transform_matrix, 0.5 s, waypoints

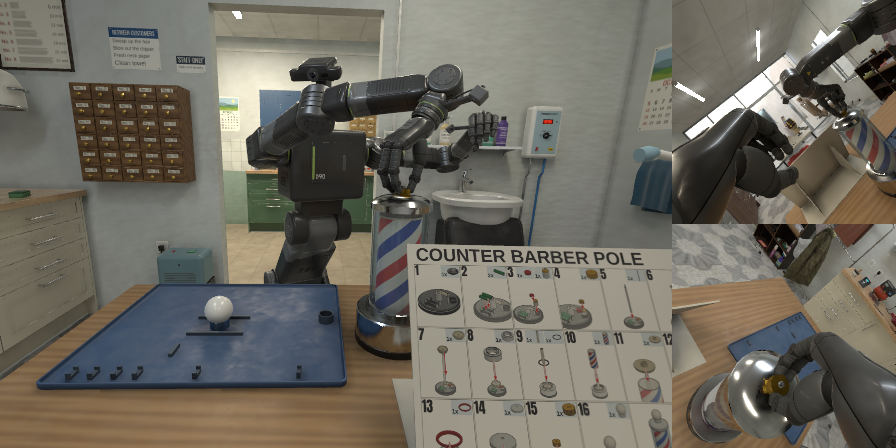R 584 -87 332, -1 0 -100, 1 -100 0, 21, tips 15 28 124, 24 65 125, 6 65 125, -10 43 56, -22 42 51. L 443 269 426, 48 -51 -71, -39 60 -69, 16, tips 15 -31 124, 21 -62 125, 4 -62 126, -12 -62 122, -28 -65 109. Base. Camera 1103 -502 397, -87 45 -22, 45 89 2
right matrix: 1.000 0.013 -0.007 0.584 0.013 -1.000 -0.001 -0.087 -0.007 0.001 -1.000 0.332; gripper: 0.021; thumb: 0.015 0.028 0.124; index: 0.024 0.065 0.125; middle: 0.006 0.065 0.125; ring: -0.010 0.043 0.056; little: -0.022 0.042 0.051
left matrix: -0.784 -0.395 0.480 0.443 -0.615 0.601 -0.510 0.269 -0.087 -0.695 -0.714 0.426; gripper: 0.016; thumb: 0.015 -0.031 0.124; index: 0.021 -0.062 0.125; middle: 0.004 -0.062 0.126; ring: -0.012 -0.062 0.122; little: -0.028 -0.065 0.109
base: 0.000 0.000 0.000

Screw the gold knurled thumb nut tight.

right matrix: 1.000 0.015 -0.005 0.584 0.015 -1.000 -0.002 -0.086 -0.005 0.002 -1.000 0.333; gripper: 0.023; thumb: 0.016 0.027 0.124; index: 0.024 0.066 0.125; middle: 0.006 0.066 0.125; little: -0.021 0.042 0.051
left matrix: -0.784 -0.394 0.480 0.443 -0.615 0.602 -0.509 0.269 -0.088 -0.694 -0.714 0.426; index: 0.021 -0.063 0.126; middle: 0.004 -0.063 0.126
